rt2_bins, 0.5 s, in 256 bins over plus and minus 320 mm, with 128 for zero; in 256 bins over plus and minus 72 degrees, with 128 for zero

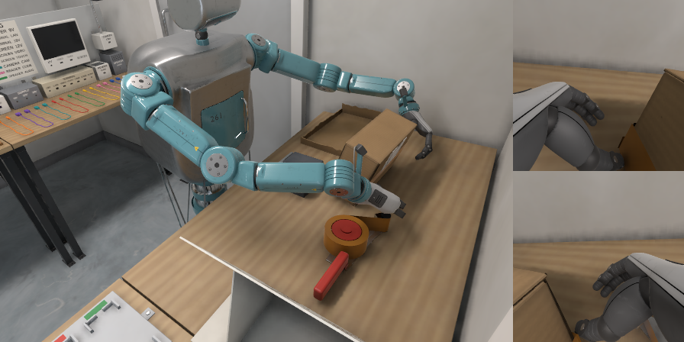R 681 41 68, -19 76 -62, 96 2 -28, 50, tips 16 15 125, 21 80 125, 4 80 125. L 658 323 68, -7 -78 -62, -95 -14 27, 55, tips 16 -10 125, 21 -80 125, 4 -80 125. Base. Camera 854 -673 645, -54 62 -57, 78 62 -6

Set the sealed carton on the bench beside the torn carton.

0 128 128 128 128 128 128 118 128 128 128 128 128 128 128 128 128 128 128 128 128 128 128 118 127 126 128 128 128 128 128 128 128 128 128 128
